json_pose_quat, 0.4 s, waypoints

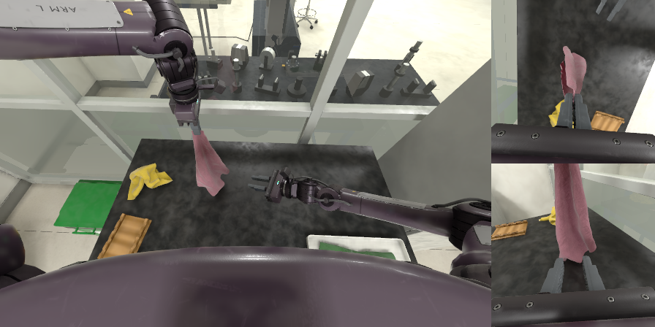R 440 -29 979, 35 86 -37, 93 -37 0, 28. L 512 149 1195, 0 0 -100, -100 -4 0, 2. Base. Head 0 58. Camera 126 -1 1622, 53 0 -85, 0 -100 0
{"right": {"position": [0.440, -0.029, 0.979], "rotation": [0.312, -0.686, -0.465, -0.464], "gripper": 0.028}, "left": {"position": [0.512, 0.149, 1.195], "rotation": [0.000, -0.720, 0.694, 0.003], "gripper": 0.002}, "base": [0.000, 0.000, 0.000], "head": [0.000, 1.011]}

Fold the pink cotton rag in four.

{"left": {"gripper": 0.001}}
